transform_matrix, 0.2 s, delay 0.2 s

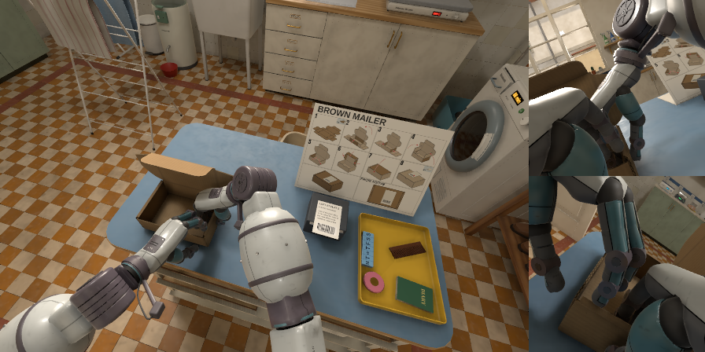R 752 -76 37, 0 3 -100, 0 100 3, 12, tips 22 43 151, 30 75 153, 6 76 154. L 669 -64 77, 49 -22 -84, -87 -1 -50, 40, tips 21 -28 153, 30 -88 154, 6 -88 154. Base. Camera 443 -297 730, 60 14 -79, 28 -96 5
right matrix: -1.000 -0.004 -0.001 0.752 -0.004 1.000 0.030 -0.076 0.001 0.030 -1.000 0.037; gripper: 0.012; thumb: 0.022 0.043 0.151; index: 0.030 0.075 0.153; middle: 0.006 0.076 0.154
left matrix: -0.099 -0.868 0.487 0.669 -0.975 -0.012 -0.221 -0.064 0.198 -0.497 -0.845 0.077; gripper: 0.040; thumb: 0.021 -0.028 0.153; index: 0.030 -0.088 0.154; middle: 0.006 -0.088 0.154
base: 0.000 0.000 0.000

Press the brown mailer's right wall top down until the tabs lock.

right matrix: -1.000 -0.004 -0.002 0.752 -0.004 1.000 0.030 -0.076 0.002 0.030 -1.000 0.036; gripper: 0.000; thumb: 0.024 0.060 0.146; index: 0.030 0.063 0.149; middle: 0.006 0.070 0.151
left matrix: -0.100 -0.868 0.487 0.669 -0.975 -0.012 -0.223 -0.064 0.199 -0.497 -0.845 0.064; index: 0.030 -0.089 0.155; middle: 0.006 -0.087 0.154
